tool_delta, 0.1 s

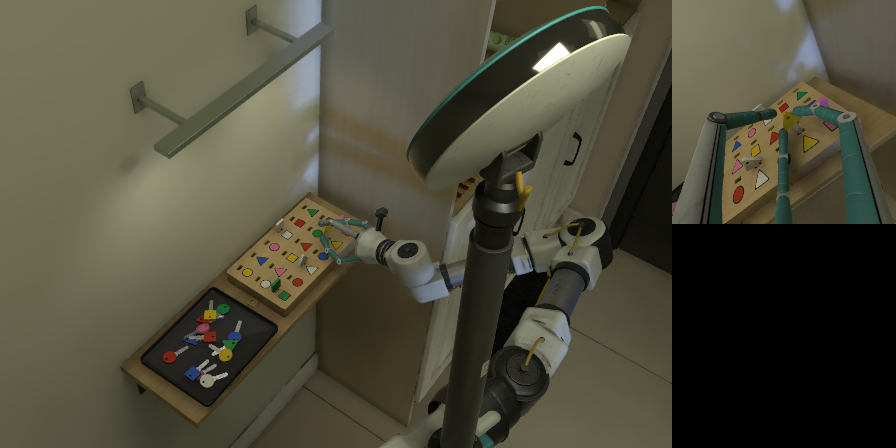R 19 1432 1274, -64 39 67, 56 83 5, 31, tips 0 -19 198, 21 10 199, -21 10 200. Base. Camera 1514, 2 74 67, 100 -3 0

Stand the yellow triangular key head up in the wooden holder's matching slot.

R497505502499500500486i496499499m504499499 B500500500
